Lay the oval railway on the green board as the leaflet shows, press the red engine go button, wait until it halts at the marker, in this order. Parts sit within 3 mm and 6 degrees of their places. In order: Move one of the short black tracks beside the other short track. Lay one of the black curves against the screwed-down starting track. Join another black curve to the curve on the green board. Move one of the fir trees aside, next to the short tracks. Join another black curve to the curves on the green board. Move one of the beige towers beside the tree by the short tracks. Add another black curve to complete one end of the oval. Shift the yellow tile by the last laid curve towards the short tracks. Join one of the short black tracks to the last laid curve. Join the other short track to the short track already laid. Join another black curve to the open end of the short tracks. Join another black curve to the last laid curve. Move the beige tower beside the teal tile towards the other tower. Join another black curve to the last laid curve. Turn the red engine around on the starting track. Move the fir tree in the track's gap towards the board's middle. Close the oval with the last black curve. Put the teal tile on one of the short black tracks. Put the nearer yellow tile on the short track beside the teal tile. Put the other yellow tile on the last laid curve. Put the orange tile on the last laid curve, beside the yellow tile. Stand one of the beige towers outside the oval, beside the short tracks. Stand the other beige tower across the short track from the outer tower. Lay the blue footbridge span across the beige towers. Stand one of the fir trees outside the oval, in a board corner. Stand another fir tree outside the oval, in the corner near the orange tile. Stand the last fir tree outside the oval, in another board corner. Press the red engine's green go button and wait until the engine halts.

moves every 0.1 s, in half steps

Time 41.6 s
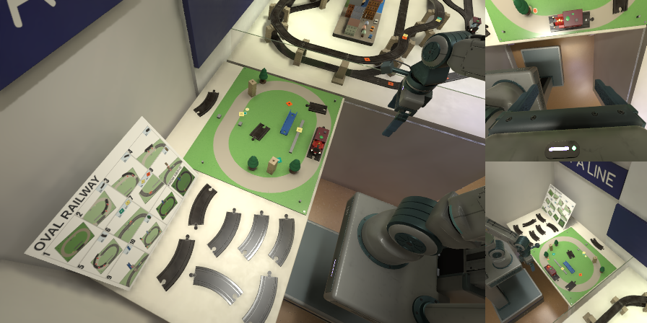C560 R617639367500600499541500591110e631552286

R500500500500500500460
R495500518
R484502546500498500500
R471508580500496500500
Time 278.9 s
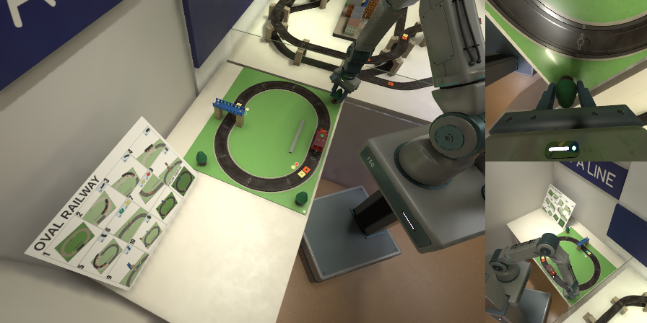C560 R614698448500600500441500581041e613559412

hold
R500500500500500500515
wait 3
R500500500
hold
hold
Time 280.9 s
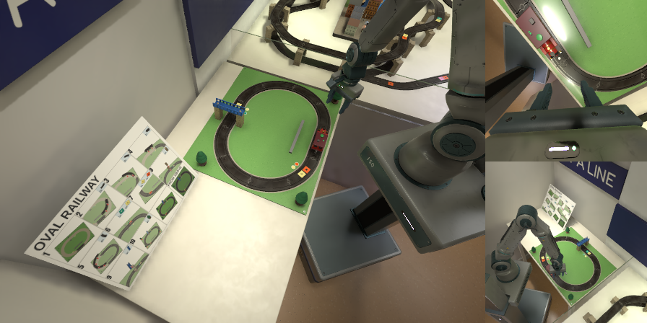C560 R597674413500600501441500581056e605534377

R448520397
R456526413498498499500
R471532439
R481532463
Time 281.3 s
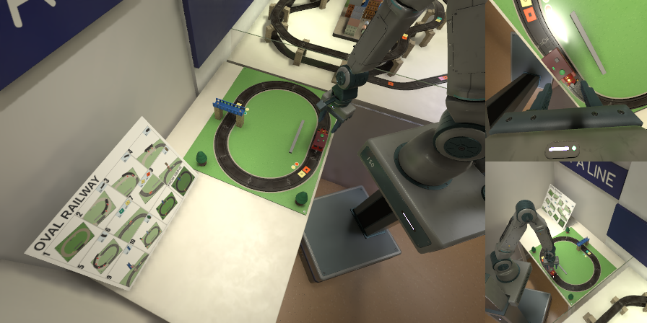C560 R587679392501600500440500580056e597535371

R493522483
hold
hold
hold
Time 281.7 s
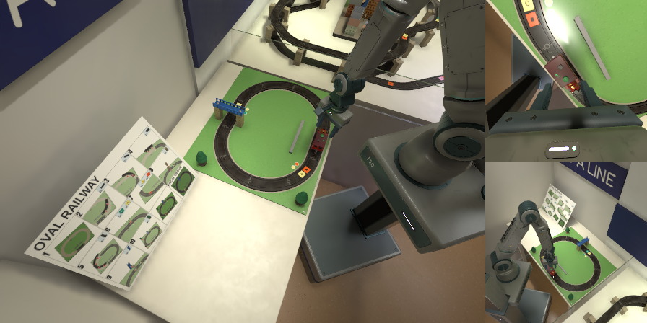C560 R586681390501600500440501580056e595537373

hold
R497508501499500502460
R496518500499500502460
R497524501500500500460
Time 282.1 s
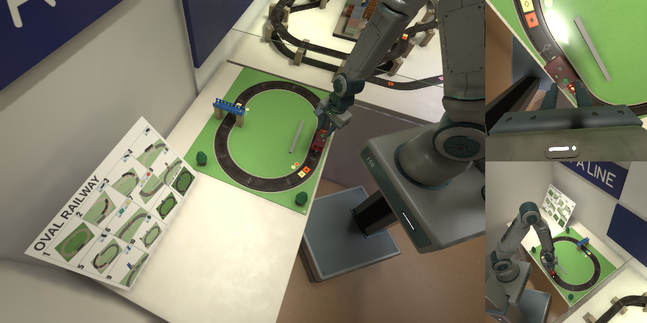C560 R586683390500600499440501580017e595538375

R498524499500500500483
R501520498
R502514501
R499510502
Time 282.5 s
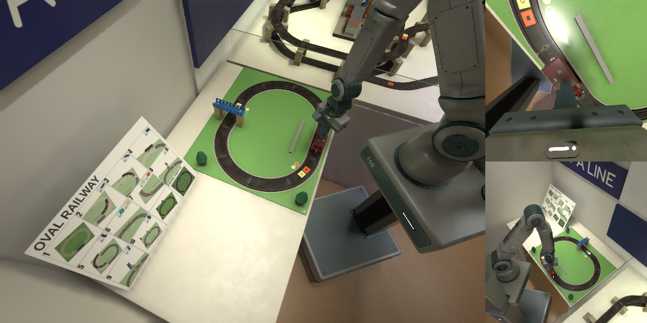C560 R586687390500600499440501580000e593541380

R497508501
R500506500
R500506500
R500506500
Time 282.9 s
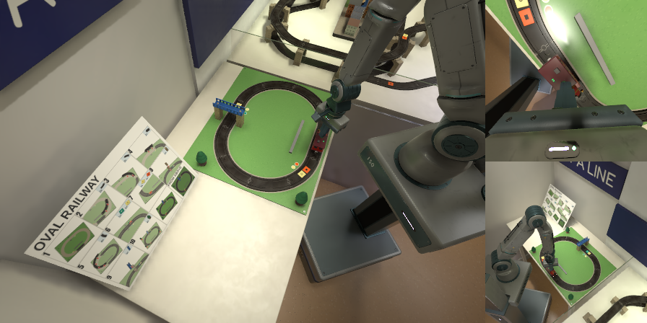C560 R586689390500600500440501580000e593542381

hold
R500506500
hold
hold
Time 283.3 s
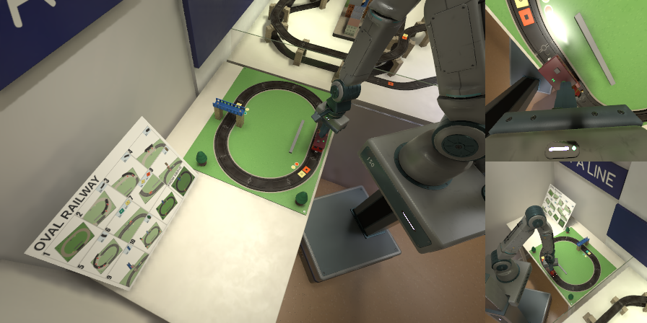C560 R586688390500600499440501580000e593542381

hold
R500490500
R498472499
R495444502
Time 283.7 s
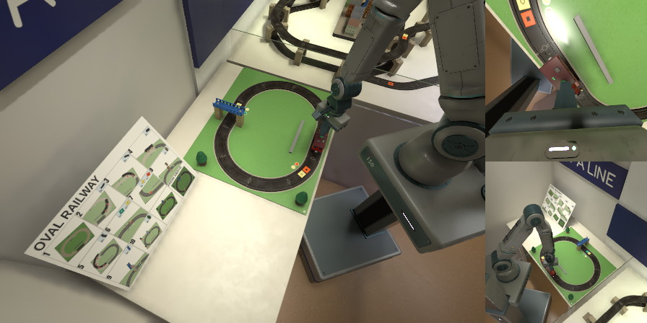C560 R585685390500600499440501580000e594540379

R491424509
R473412524e518452407
R456412540
R449422545
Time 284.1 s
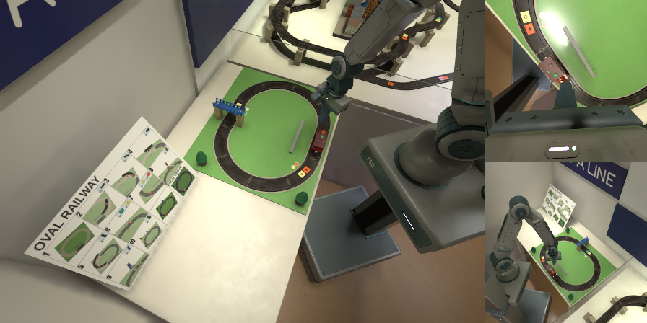C560 R579668395500600500440500580000e598531362

R458440541
R475466525
R490488510
hold
